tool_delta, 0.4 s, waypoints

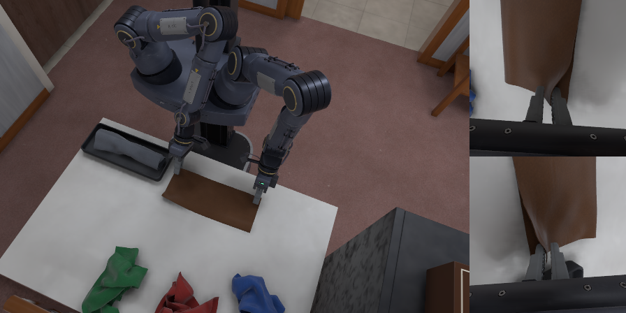R -158 1116 535, -19 85 -49, -31 -53 -79, 8. L 130 1114 425, -20 84 -50, 31 54 79, 10. Base. Camera 1940, 4 88 47, 100 -5 0

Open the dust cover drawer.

R500498489500500500513 L500502489499500500507 B500500500
